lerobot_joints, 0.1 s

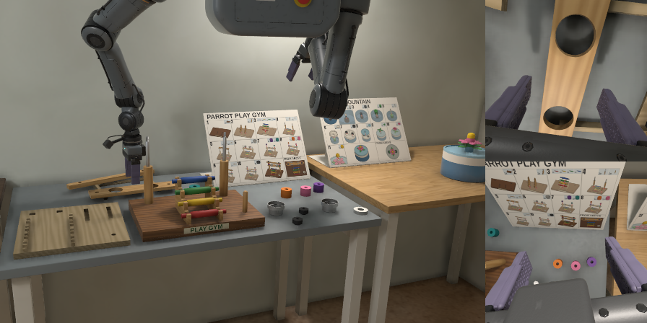R joints -6 -8 6 139 22 -107 -48, 408 -257 435, 47 17 -87, 34 -94 0, 94. L joints 59 37 -117 63 -39 -5 42, 436 351 71, 0 1 -100, 98 20 1, 82. Torso joints 738. Base. Camera -1261 386 615, 93 -24 -28, -24 -97 3
{"right_j1.pos": -5.9, "right_j2.pos": -8.1, "right_j3.pos": 6.0, "right_j4.pos": 139.4, "right_j5.pos": 22.0, "right_j6.pos": -107.1, "right_j7.pos": -48.2, "right_grip.pos": 100, "left_j1.pos": 58.7, "left_j2.pos": 37.3, "left_j3.pos": -116.7, "left_j4.pos": 63.3, "left_j5.pos": -38.6, "left_j6.pos": -4.5, "left_j7.pos": 41.8, "left_grip.pos": 87, "t1.pos": 738.2, "forward.pos": 0.0, "left.pos": 0.0, "turn_left.pos": 0.0}

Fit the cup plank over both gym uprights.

{"right_j1.pos": -5.9, "right_j2.pos": -8.1, "right_j3.pos": 6.1, "right_j4.pos": 139.4, "right_j5.pos": 22.0, "right_j6.pos": -107.2, "right_j7.pos": -48.3, "right_grip.pos": 100, "left_j1.pos": 56.6, "left_j2.pos": 35.3, "left_j3.pos": -116.5, "left_j4.pos": 59.1, "left_j5.pos": -37.0, "left_j6.pos": -2.6, "left_j7.pos": 40.7, "left_grip.pos": 87, "t1.pos": 738.1, "forward.pos": 0.0, "left.pos": 0.0, "turn_left.pos": 0.0}
